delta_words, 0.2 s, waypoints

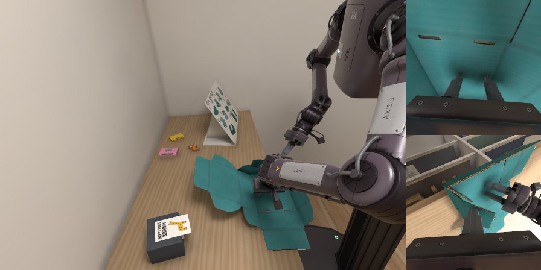R 274 566 729, -64 68 -35, -5 -49 -87, 0. L 178 656 617, 2 90 43, -100 0 4, 44. Base. Camera 1494, -6 50 86, 99 11 0

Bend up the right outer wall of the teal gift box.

R right 10 up 4 away 1 tipnear 1 open 1 L right 1 down 14 tipaway 0 close 1 B500500500
